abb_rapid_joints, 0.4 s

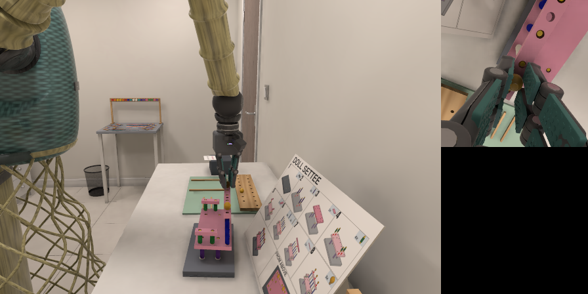R joints 125 34 21 117 -77 -37 -28, 637 -268 187, 0 0 -100, -100 8 0, 13. Torso joints 822. Base. Camera 412 -1042 493, 25 94 -25, 97 -25 0
MoveAbsJ [125.3,33.5,20.5,116.6,-76.7,-37.2,-27.7], vmax, fine, tool0;
g_MoveTo 13.3;
Set_torso [822.1];
Set_base [0.0,0.0,0.0];

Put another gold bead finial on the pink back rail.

MoveAbsJ [124.6,34.9,22.0,116.6,-78.0,-38.7,-43.9], vmax, fine, tool0;
g_MoveTo 0.0;
Set_torso [820.6];
